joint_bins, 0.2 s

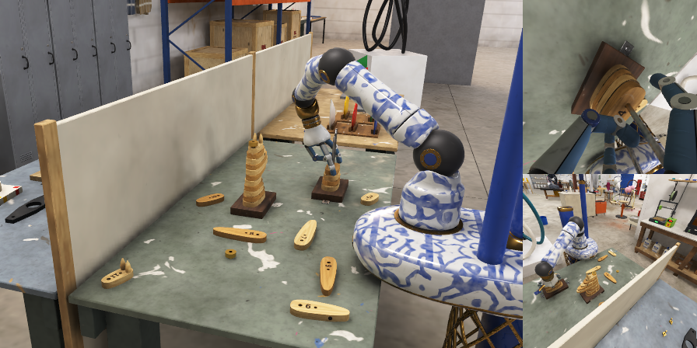R joints 21 56 -40 77 17 70 122, 373 -392 81, -36 0 -93, -93 1 36, 98, tips 0 28 100, 63 35 147, -62 35 147. Torso joints 576. Base. Camera 154 1154 627, 26 -90 -35, -96 -28 3

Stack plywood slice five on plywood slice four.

128 128 128 128 128 128 128 172 128 127 126 128 128 128 128 128 128 128 128 128 128
